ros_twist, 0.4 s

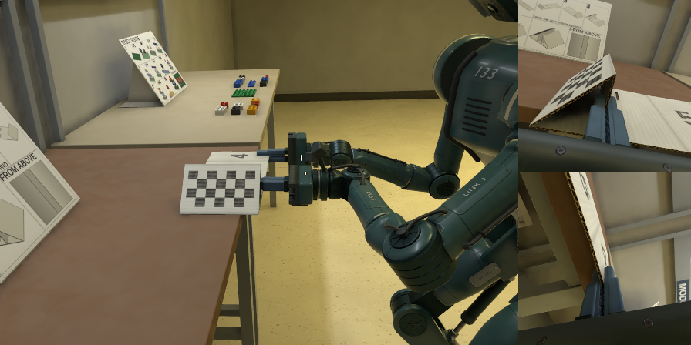R 565 -233 5, 100 0 0, 0 -1 100, 2. L 557 41 35, 100 0 2, 0 -100 -1, 2. Base. Camera 456 958 414, 9 -93 -36, -100 -8 -4

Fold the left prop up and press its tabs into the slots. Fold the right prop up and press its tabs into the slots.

right_twist: {linear: {x: 0.000, y: 0.002, z: -0.001}, angular: {x: 0.00, y: 0.00, z: 0.00}}
right_gripper: {position: 0.000}
left_twist: {linear: {x: -0.001, y: -0.001, z: 0.012}, angular: {x: 0.00, y: 0.00, z: 0.00}}
left_gripper: {position: 0.000}
cmd_vel: {linear: {x: 0.000, y: 0.000}, angular: {z: 0.000}}
